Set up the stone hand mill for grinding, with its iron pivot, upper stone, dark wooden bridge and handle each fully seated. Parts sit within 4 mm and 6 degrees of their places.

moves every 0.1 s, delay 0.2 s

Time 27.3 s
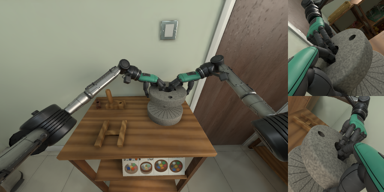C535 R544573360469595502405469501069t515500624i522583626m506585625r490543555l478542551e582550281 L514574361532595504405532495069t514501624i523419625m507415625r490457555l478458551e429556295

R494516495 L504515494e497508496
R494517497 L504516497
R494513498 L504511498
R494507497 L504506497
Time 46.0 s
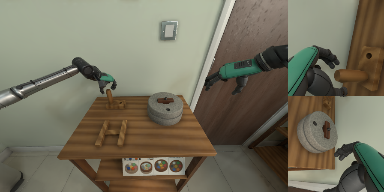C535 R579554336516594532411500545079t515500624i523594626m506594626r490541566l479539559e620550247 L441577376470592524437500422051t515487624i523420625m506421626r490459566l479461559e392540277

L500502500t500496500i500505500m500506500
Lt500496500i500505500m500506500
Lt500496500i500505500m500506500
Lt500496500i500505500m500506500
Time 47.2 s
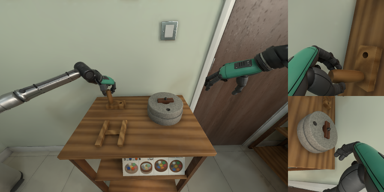C535 R579554336516593532411500545079t515500624i523594626m506594626r490541566l479539559e620550247 L441580376470592524437500422025t515476625i524435626m506438626r490459565l479461559e392541277

L500497500t502478494i498511497m499511495r500500497l501499498
L500495500l501499498
L500489500r500500497l500500498
L501481499
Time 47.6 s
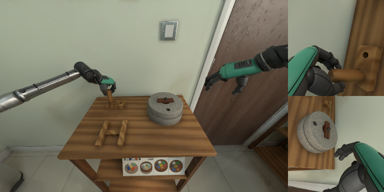C535 R579554336516594532411500545079t515500624i523594626m506594626r490541566l479539559e620550247 L441580376470592524437500422023t515475624i523435625m506438625r490459561l479460555e392541277

L505468498t501478494r500499497l500500498
L513461495500501500500
L528465488500503500500e507486507
L541475482500505500500m500511496r500499498l500499499
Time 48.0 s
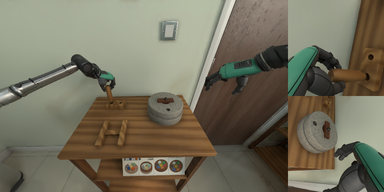C535 R579554336516593532411500545079t515500624i523594626m506594626r490541566l479539559e620550247 L442570375470592524437500422023t515475624i523435625m506439625r490459558l479460553e393539277

L549482479500506501500
L551485479499506500500
L551486480500506500500
L550487480500506500500e520492515
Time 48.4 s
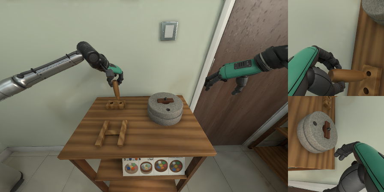C535 R579554337516593532411500545079t515500624i523594626m506594626r490541566l479539559e620550247 L459561369472592527432500427023t515475624i523435625m506438626r490458556l478459551e396535281

L551488479500506500500e522490515
L551489478499506500500
L552490478500506500500
L551490479500506499500
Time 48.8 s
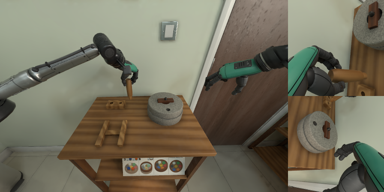C535 R579554336516593532411500545079t515500624i523594626m506594626r490541566l479539559e620551247 L480556361474592529426500433023t515475624i523435625m506438626r490458556l478459551e404532287

L551490479500506499500
L551491479499506500500e533490513
L552492479500506500500e536489512
L551493479500506500500e536491510
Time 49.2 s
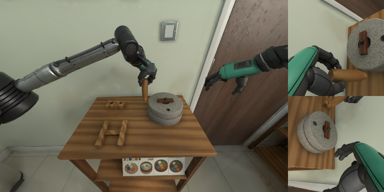C535 R579554336516593532411500545079t515500624i523594626m506594626r490541566l479539559e620550247 L501552353477592531421500439023t515475624i523435625m506438626r490458556l478459551e416530294

L550496479500506499500e536494508
L547500480500506499500
L533510486
L516518493500502500500
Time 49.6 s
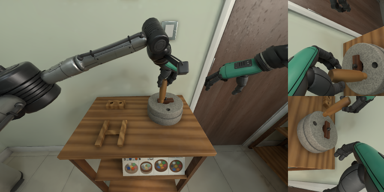C535 R579554336516593532411500545079t515500624i523594626m506594626r490541566l479539559e620551247 L522550345479592532416500446023t515475624i523435625m506438626r490458556l478459551e430526298

L504515498
hold
hold
hold
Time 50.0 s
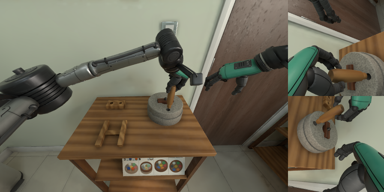C535 R579554336516594532411500545079t515500624i523594626m506594626r490541566l479539559e620550246 L529555342480592533414500448023t515475624i523435625m506438626r490458556l478459551e437528299

Lt500479494r500499500l500499499
hold
L499502500500500499500
L497506500501500498500
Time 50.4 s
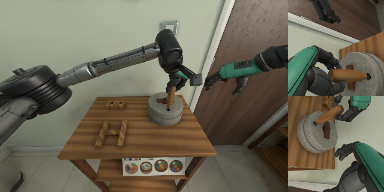C535 R579554337516593532411500545079t515500624i523594626m506594626r490541566l479539559e620550247 L529555342480592533414500448023t515475624i523435625m506438626r490457556l478458551e436528299

L496510500
L497511499
L499511500
L500512500
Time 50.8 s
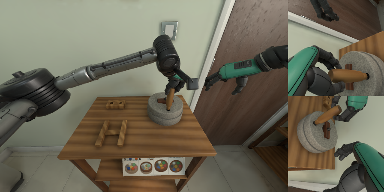C535 R579554336516594532411500545079t515500624i523594626m506594626r490541566l479539559e620550247 L528558342482592533414502448023t515475624i523435625m506438626r490457556l478458550e435530299

L501514500
L500515499
L500512499
L499506500
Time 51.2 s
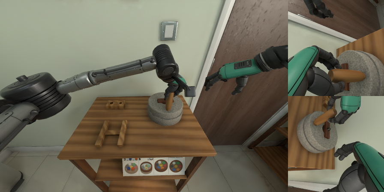C535 R579554336516594532411500545079t515500624i523594626m506594626r490541566l479539559e620550247 L528564343482592534414502448023t515475624i523435625m506438626r490457556l478458550e434533299

L500501500
hold
hold
L500499500t500489498i500506499m500506498
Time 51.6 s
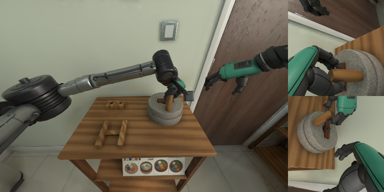C535 R579554337516593532411500545079t515500624i523594626m506594626r490541566l479539559e620550247 L528566343482592534414502448023t515475624i523435625m506438626r490457556l478458550e433534299

Lt501500500i500501500m500501500
Lt500501500i500499500m500499500
L499497500t500501500i499498500m500498500
L499486500t500501500i500497500m500498500e501491500
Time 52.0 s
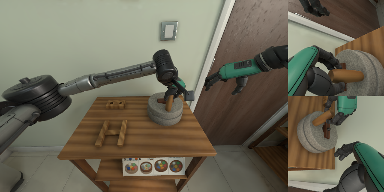C535 R579554336516594532411500545079t515500624i523594626m506594626r490541566l479539559e620550247 L528566343482592534414502448025t515477625i524435626m506438626r490457556l478458550e434534299

L499473500t500502500i500497500m500497500e501483499
L498459499t500507500i500492500m500488500r500502503l501502503
L492454497t500512500i500488500m500484500r500503504l500501503
L473467494499500500500t500515500i500484500m500482499r500502506l501502505
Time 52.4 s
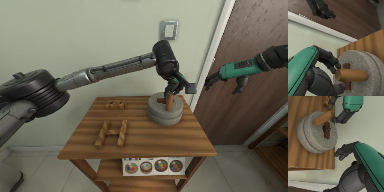C535 R579554336516594532411500545079t515500624i523594626m506594626r490541566l479539559e620551247 L528559343482592534414502448031t515479625i524431626m506434626r490457556l478458551e434531299

L454485491t500513500i500486500m500485499l500501503
L444498490499501500500t500507499m500491499l501502503
L442502489499501500500t500502500r500500502l501501503e446507481
L443504488r500500502
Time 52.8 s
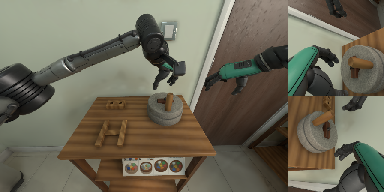C535 R579554337516594532411500545079t515500624i523594626m506594626r490541566l479539559e620551247 L516547340482593533414502449067t515495625i524413626m506412625r490460562l478460556e426527297

L443503488r500500502
L443504488498501501500r500500502l500500501
L444504489
L452503490
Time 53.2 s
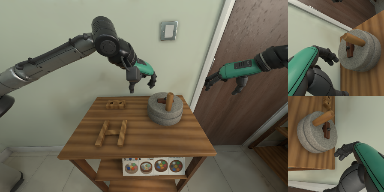C535 R579554336516594532411500545079t515500624i523594626m506594626r490541566l479539559e620550247 L493548335483593533414502449070t515496625i524411626m506410625r490460565l479461558e405530288

L463502492499500500500
L479502496
L492501499
hold
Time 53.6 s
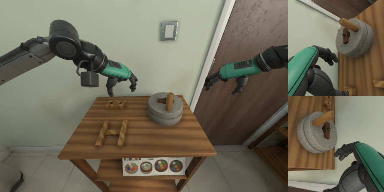C535 R579554336516593532411500545079t515500624i523594626m506594626r490541566l479539559e620550247 L475549331484593532413502450070t515496625i524411626m506410625r490460566l479462559e390533275

hold
hold
hold
hold
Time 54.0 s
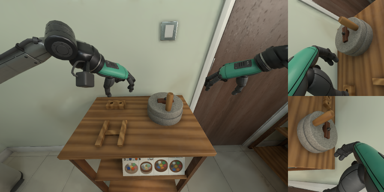C535 R579554336516594532411500545079t515500624i523594626m506594626r490541566l479539559e620550247 L474550331483594531413501450070t515496625i524411626m506410625r490460566l479461559e389533273

hold
hold
hold
hold
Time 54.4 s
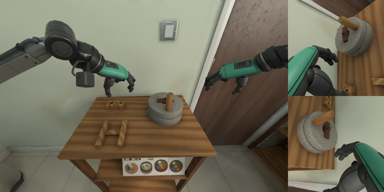C535 R579554336516593532411500545079t515500624i523594626m506594626r490541566l479539559e620550247 L474550331483594531413501450070t515496625i524411626m506410625r490460566l479461559e389533273

hold
hold
hold
hold
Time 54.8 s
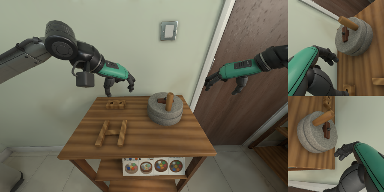C535 R579554336516593532411500545079t515500624i523594626m506594626r490541566l479539559e620550247 L474550331483594531413501450070t515496625i524411626m506410625r490460566l479461559e389533273

done
